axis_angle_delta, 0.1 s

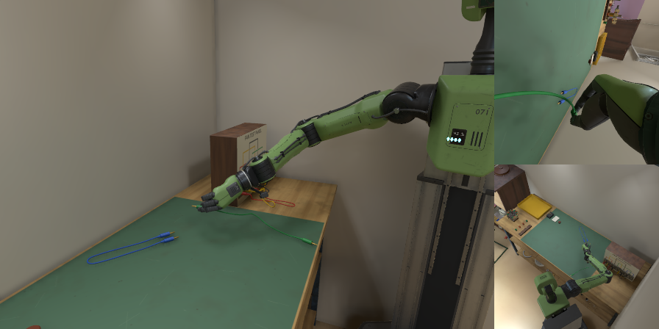R 489 -592 83, 33 -83 -46, 91 41 -9, 0, tips 12 37 124, 16 59 125, 7 45 65, -10 42 58. Base. Camera 1028 101 478, -70 -65 -28, -68 73 1

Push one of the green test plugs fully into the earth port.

position: 0.1 3.1 0.9; rotation: -0.81 0.50 -0.31 4.9; gripper: 0.0; thumb: 0.1 0.6 -0.1; index: 0.1 -0.6 -0.2; middle: 0.0 0.0 0.0; ring: 0.0 0.0 0.0
base: 0.0 0.0 0.0
